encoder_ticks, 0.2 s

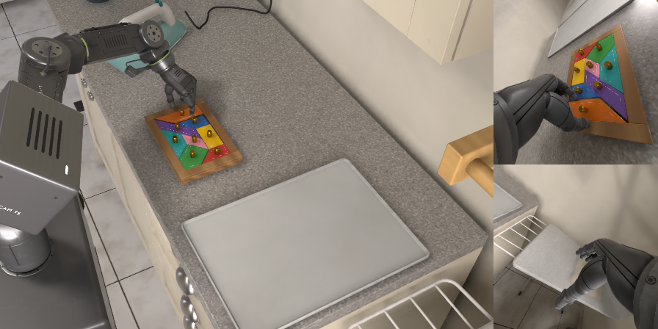R joints -4 113 16 121 91 -58 42, 460 -332 1185, 0 0 -100, 100 0 0, 81, tips 13 -10 103, 18 89 104, 3 90 105, -11 90 102, -24 88 86. L joints 84 85 -105 60 138 -66 -93, 415 590 959, 2 4 -100, -63 78 2, 29, tips 12 -10 105, 12 -67 106, 5 -37 58, -9 -33 53, -18 -32 47. Torso joints 779. Base. Camera 159 -494 1937, 25 63 -73, 93 -37 0
2002,3331,2228,3427,3088,1388,2527,81,13,-10,103,18,89,104,3,90,105,-11,90,102,-24,88,86,3003,3013,855,2726,3623,1292,993,29,12,-10,105,12,-67,106,5,-37,58,-9,-33,53,-18,-32,47,779,0,0,2048

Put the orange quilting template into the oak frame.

2004,3330,2227,3428,3087,1387,2527,81,13,-10,103,18,89,104,3,90,105,-11,90,102,-24,88,86,3052,3068,893,2791,3548,1267,1100,35,12,-7,104,12,-72,105,5,-36,62,-9,-33,54,-18,-32,48,779,0,0,2048
